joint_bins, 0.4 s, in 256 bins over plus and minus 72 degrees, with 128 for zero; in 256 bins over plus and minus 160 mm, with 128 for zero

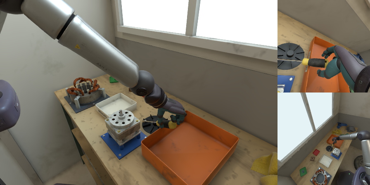R joints 50 58 18 81 0 8 -26, 588 -354 939, 0 0 -100, 95 -32 0, 52, tips 15 13 124, 23 80 126, 6 80 125, -10 40 65, -22 39 59. Torso joints 797. Base. Camera 221 -652 1360, 51 69 -51, 78 -62 -5

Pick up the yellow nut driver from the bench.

128 128 128 128 128 128 128 52 129 139 128 126 114 126 128 128 128 128 128 128 128 128 128 128 128 128 128
